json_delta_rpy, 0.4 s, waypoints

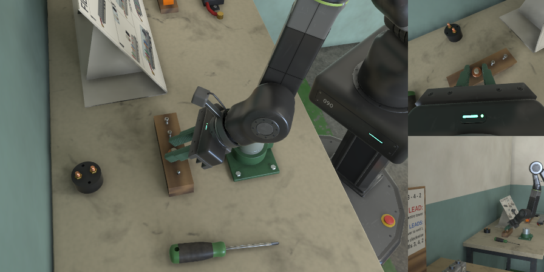R 528 -192 57, 45 -58 -68, -79 -61 0, 28. Camera 803 160 731, -41 -41 -82, -74 67 4

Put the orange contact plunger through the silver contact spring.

{"arm": {"position": {"x": -0.3, "y": 0.3, "z": 0.0}, "grip": 0.00}}
